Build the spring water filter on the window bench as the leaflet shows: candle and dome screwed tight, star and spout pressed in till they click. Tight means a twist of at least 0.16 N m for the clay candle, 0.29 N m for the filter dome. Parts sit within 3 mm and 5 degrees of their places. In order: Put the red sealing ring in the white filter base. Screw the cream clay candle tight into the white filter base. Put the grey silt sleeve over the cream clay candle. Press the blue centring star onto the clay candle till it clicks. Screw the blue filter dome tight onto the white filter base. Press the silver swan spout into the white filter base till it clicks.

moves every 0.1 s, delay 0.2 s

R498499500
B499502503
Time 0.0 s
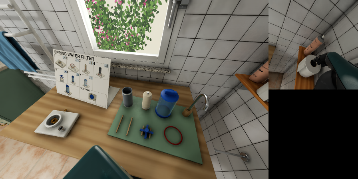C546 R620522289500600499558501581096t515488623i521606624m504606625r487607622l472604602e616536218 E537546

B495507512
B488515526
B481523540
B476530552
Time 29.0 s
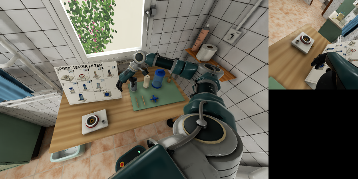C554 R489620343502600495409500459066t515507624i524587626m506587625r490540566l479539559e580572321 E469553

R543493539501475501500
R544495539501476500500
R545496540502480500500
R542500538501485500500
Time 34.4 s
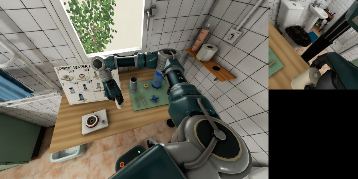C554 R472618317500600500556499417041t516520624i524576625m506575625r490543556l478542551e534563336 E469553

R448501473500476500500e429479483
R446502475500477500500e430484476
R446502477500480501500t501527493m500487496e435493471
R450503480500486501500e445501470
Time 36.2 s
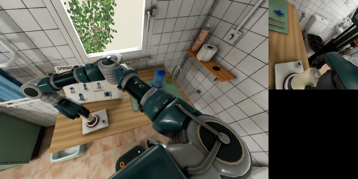C554 R427622296500600500592500461041t515519624i524575625m506575625r490543556l478542551e480560317 E469553

R501500499
R501501499
R501503499
R500504498499500500500
R500505498
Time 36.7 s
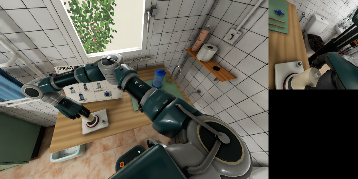C554 R427623296500600500592500461041t515519624i524575625m506575625r490543556l478542551e480560317 E469553

R501505498499500500500t503526493
R501505499499500500500
R501505499
R501505499
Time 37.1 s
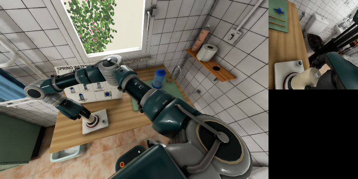C554 R427625296500600498592500461041t515519624i524575625m506575625r490543556l478542551e480561317 E469553

R501505499
R501504499
R500504499
R500505499
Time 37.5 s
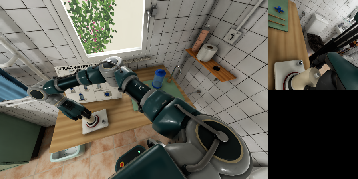C554 R427628296500600497592499461041t516519624i524575625m506575625r490543556l478542551e480563316 E469553

R500505499
R501505498
hold
R501499499
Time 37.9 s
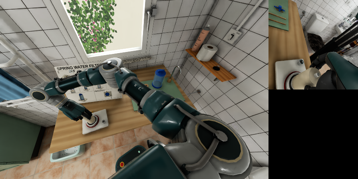C554 R427630296500600498592499461041t516519624i524575625m506575625r490543556l478542551e480564316 E469553

hold
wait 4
R500499499500513500500
R500499499500529500500t502523494i498489498m500489497
R501499499500544500500t501521495i498490498m500490497e523509516
